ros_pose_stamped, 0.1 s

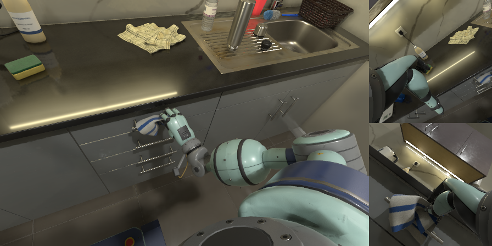R 507 -345 808, 88 12 -47, 45 17 88, 2, tips 19 41 124, 22 59 126, 4 56 125, -13 53 122. L 450 -60 1198, 0 0 -100, -100 0 0, 96, tips 15 12 123, 21 -106 124, 4 -106 125, -13 -107 122. Camera 110 -196 1342, 53 -31 -79, -38 -92 11
right_pose: {position: {x: 0.5071, y: -0.3447, z: 0.8077}, orientation: {x: 0.527, y: 0.675, z: 0.368, w: 0.362}}
right_gripper: {position: 0.0016}
right_thumb: {thumb_x: 0.0185, thumb_y: 0.0409, thumb_z: 0.1242}
right_index: {index_x: 0.0218, index_y: 0.0587, index_z: 0.1262}
right_middle: {middle_x: 0.0039, middle_y: 0.0564, middle_z: 0.1253}
right_ring: {ring_x: -0.0132, ring_y: 0.0528, ring_z: 0.1220}
left_pose: {position: {x: 0.4496, y: -0.0605, z: 1.1983}, orientation: {x: -0.708, y: 0.706, z: 0.000, w: 0.000}}
left_gripper: {position: 0.0960}
left_thumb: {thumb_x: 0.0151, thumb_y: 0.0120, thumb_z: 0.1231}
left_index: {index_x: 0.0211, index_y: -0.1057, index_z: 0.1242}
left_middle: {middle_x: 0.0040, middle_y: -0.1062, middle_z: 0.1253}
left_ring: {ring_x: -0.0125, ring_y: -0.1069, ring_z: 0.1216}

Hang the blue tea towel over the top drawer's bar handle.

right_pose: {position: {x: 0.5059, y: -0.3455, z: 0.8011}, orientation: {x: 0.573, y: 0.678, z: 0.334, w: 0.318}}
right_gripper: {position: 0.0000}
right_thumb: {thumb_x: 0.0165, thumb_y: 0.0559, thumb_z: 0.1182}
right_index: {index_x: 0.0208, index_y: 0.0467, index_z: 0.1222}
right_middle: {middle_x: 0.0046, middle_y: 0.0524, middle_z: 0.1228}
right_ring: {ring_x: -0.0130, ring_y: 0.0513, ring_z: 0.1214}
left_pose: {position: {x: 0.4497, y: -0.0605, z: 1.1983}, orientation: {x: -0.708, y: 0.706, z: 0.000, w: 0.000}}
